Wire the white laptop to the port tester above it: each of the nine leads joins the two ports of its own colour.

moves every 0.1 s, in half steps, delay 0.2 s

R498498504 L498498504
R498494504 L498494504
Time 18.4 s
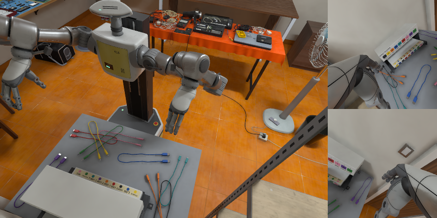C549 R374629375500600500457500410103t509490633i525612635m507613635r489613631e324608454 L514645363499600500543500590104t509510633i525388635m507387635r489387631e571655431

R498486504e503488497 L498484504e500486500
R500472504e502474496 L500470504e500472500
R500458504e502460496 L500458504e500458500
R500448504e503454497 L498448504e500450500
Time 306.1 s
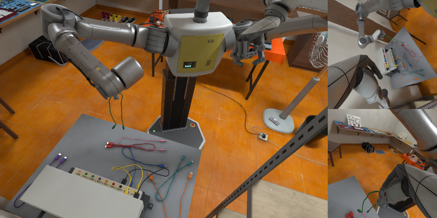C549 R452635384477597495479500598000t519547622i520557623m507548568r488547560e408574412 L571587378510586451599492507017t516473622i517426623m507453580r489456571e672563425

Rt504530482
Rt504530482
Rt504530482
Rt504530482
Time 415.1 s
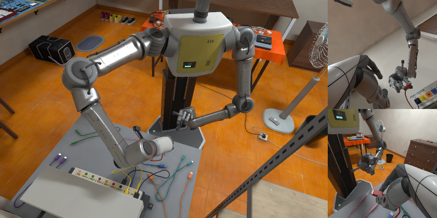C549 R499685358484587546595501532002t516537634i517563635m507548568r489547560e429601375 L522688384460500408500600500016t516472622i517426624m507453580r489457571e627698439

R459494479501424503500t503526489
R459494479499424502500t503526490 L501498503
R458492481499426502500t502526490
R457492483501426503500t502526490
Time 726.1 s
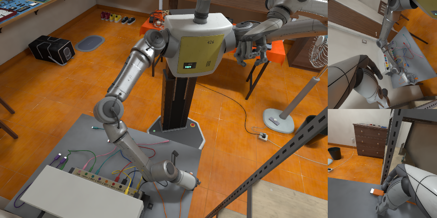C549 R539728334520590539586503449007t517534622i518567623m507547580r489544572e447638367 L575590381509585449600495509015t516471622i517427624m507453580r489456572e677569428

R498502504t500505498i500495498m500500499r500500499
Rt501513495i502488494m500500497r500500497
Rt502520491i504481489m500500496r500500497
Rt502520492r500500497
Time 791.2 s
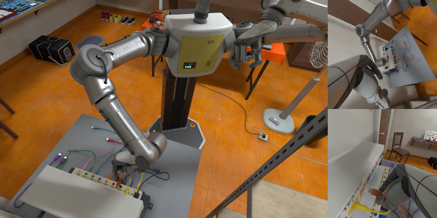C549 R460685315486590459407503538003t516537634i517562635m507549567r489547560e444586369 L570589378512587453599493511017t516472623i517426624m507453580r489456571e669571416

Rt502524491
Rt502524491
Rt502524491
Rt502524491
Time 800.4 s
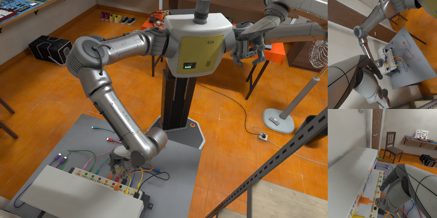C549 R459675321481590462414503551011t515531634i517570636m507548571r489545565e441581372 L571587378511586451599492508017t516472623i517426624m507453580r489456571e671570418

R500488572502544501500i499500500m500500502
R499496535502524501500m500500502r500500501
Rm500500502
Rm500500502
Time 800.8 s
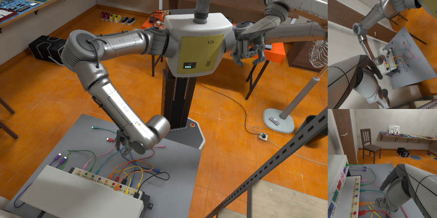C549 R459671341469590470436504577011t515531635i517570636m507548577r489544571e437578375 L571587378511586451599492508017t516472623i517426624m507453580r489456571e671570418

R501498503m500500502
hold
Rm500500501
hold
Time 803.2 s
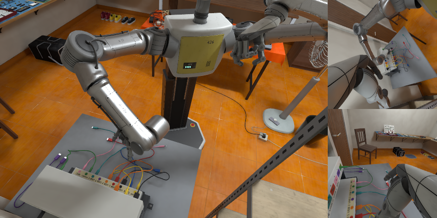C549 R459671343466590474443503582071t509491633i516610635m507547580r489543571e436579376 L571587378511586451599492508017t516472623i517426624m507453580r489456571e671570418

R473506521500560500500t502510499i500490498
R474506519500558500500t502510495i500490494
R474504519500558500500t502510492i500491491e479514512
R472504518500560500500t503510490i500491491
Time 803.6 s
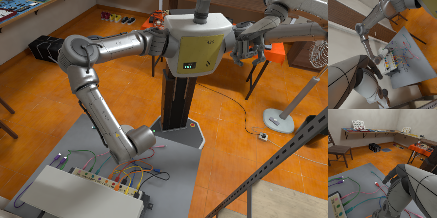C549 R453672348458590491484503599050t511505634i516595635m507547580r489543571e431583378 L571587378511586451599492508017t516472623i517426624m507453580r489456571e671570418

R471504520499560502500t502510493i500491494
R471506520500560500500t502510497i501490498
R471506520500558500500t501507499i501490499
R471506520500558500500i501493500
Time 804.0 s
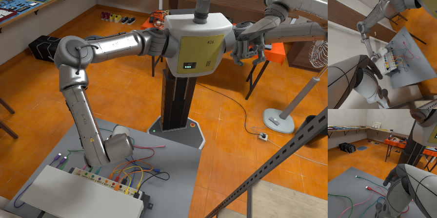C549 R447673352458590509526503596029t514519623i516582624m507547580r489543571e425586382 L571587378511586451599492508017t516472623i517426624m507453580r489456571e671570418

R471504520500558500500t501503500i501495500
R471504520498560499500t501503500i501496500
R470504522499560502500t500504500i500497500
R470506522500558500500t501505500
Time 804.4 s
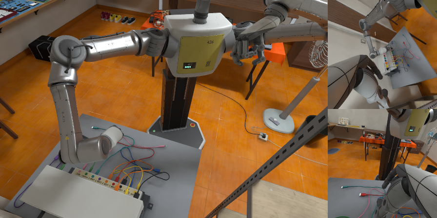C549 R441675356465590526564502577017t516526622i518572624m507547580r489543571e418589389 L571587378511586451599492508017t516472623i517426624m507453580r489456571e671570418

R470506522500558500500t500502499i500498499e468502545
R470504522500560500500t500507498i501492497m500500498r500500498e469498549
R470504522500560500500t500501500i500499500m499500500r500500501e466504555
R469506523500560500500t500505499i500496499m500500499r500500499e465506561
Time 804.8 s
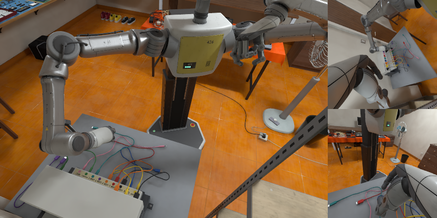C549 R435677361479590538590503544011t516531622i518569624m507547580r489543571e410590399 L571587378511586451599492508017t516472623i517426624m507453580r489456571e671571418

R467506524497558501500t500499501i500504501m500500501r500500501
R469504523497558501500i500503501m500500501
R472504522500554500500
R477502520500546500500
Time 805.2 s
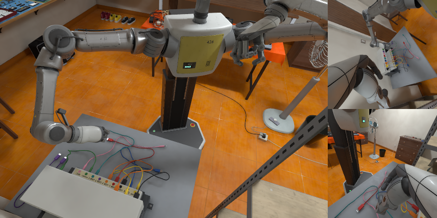C549 R429678365496590544600503502005t517535621i519566622m507547579r489543571e403590412 L571587378511586451599492508017t516472623i517426624m507453580r489456571e671571418

R488500512500526500500
R496498505498510499500
R502498501
hold
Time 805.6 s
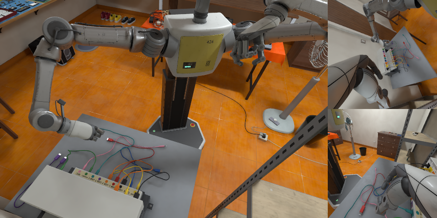C549 R425679368510590543596504471008t517533622i519569624m507547580r489543571e399589422 L571587378511586451599492508017t516472623i517426624m507453580r489456571e671571418

hold
hold
B499498501
B495494505
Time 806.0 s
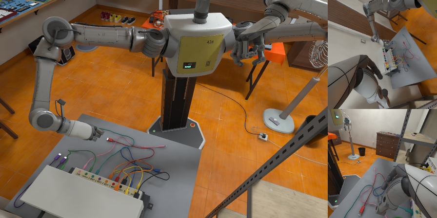C549 R425679368511590543595503470008t517533622i519569624m507547580r489543571e399589422 L571587378511586451599492508017t516472623i517426624m507453580r489456571e671571418

B489487510
B482479515
B477472520
B472465524
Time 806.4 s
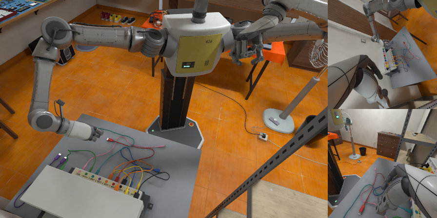C549 R424679368509590543596503472008t517533622i519569624m507547580r489543571e397589422 L570587380511586451599493510017t516472623i517426624m507453580r489456571e669570421

B467459528
B463454532
B461450536
B458446538
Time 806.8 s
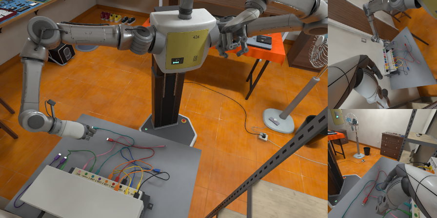C549 R415679368507590543598503479008t517533622i519569624m507547580r489543571e386589421 L559587392515586452598492517017t516472623i517426624m507453580r489456571e657570438

B456444539
B455443540
B454442541
B455443540
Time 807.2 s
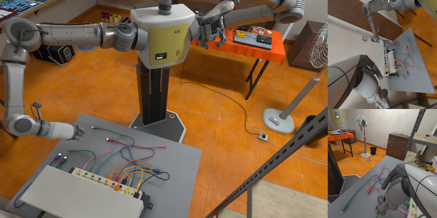C549 R402679367502590544599503490008t517533622i519569624m507547580r489543571e369589416 L543587406520586454596492528017t516472623i517426624m507453580r489456571e637570462

B456445539
B459448537
B461451535
B465456531
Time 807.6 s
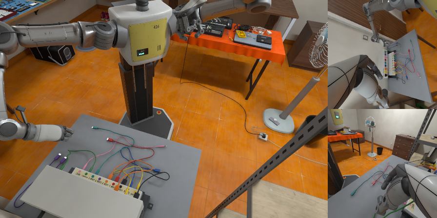C549 R389679365497590544600503501008t517533622i519569624m507547580r489543571e351589409 L525587420526586456592492538017t516472623i517426624m507453580r489456571e611571486

B469461527
B474467523
B479474519
B484481514
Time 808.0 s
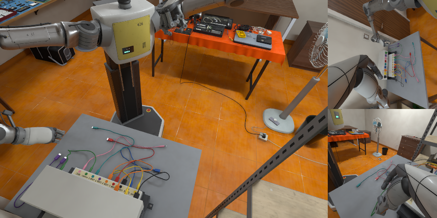C549 R380679362493590543599503510008t517533622i519569624m507547580r489543571e337589402 L510587428529586459588492546017t516472623i517426624m507453580r489456571e590571503

B490488509
hold
hold
hold
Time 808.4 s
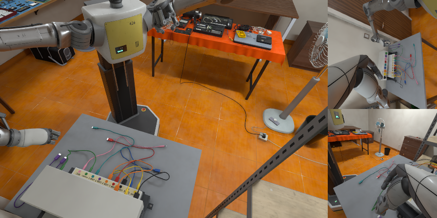C549 R377679360492590543599503514008t517533622i519569624m507547580r489543571e331589399 L504587432531586460587492549017t516472623i517426624m507453580r489456571e579571511

hold
hold
hold
hold
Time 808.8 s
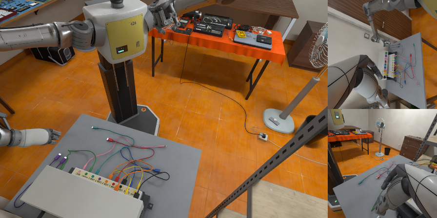C549 R377679360491590543599503514008t517533622i519569624m507547580r489543571e331589399 L505587431531586460587492549017t516472623i517426624m507453580r489456571e579571510

hold
hold
hold
R499502502500502500500
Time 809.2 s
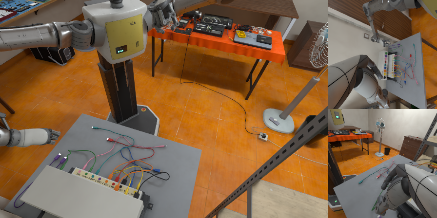C549 R377679360492590543599503514008t517533622i519569624m507547580r489543571e331589399 L505587431531586460587492549017t516472623i517426624m507453580r489456571e579571510

R493520492500510500500t499498500i499502500
R487542481500522500500
R481564469500532500500
R478580461497540501500
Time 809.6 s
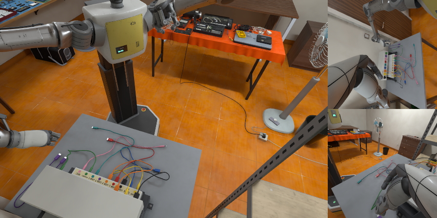C549 R376682359494590544600503509010t517532622i518570624m507547580r489543571e331589398 L505587432531586460587492549017t516472623i517426624m507453580r489456571e579571510

R475588458497544501500
R474586460497544501500
R474586462497544501500
R474584462497542501500
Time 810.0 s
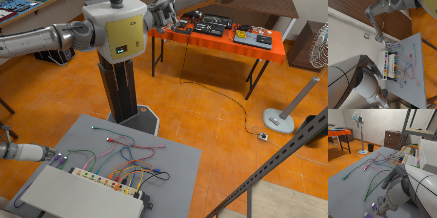C549 R372698350506589544598503481011t516531622i518571624m507547580r489543571e334595394 L505587431531586460587492549017t516472623i517426624m507453580r489456571e579571510

R477572468497536501500
R485554475497526501500
R492528488497516501500
hold
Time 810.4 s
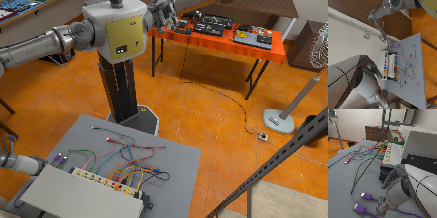C549 R368714343518589541589503455011t516531622i518571624m507547580r489543571e336606389 L505587431531586460587492549017t516472623i517426624m507453580r489456571e579571510

hold
hold
hold
hold
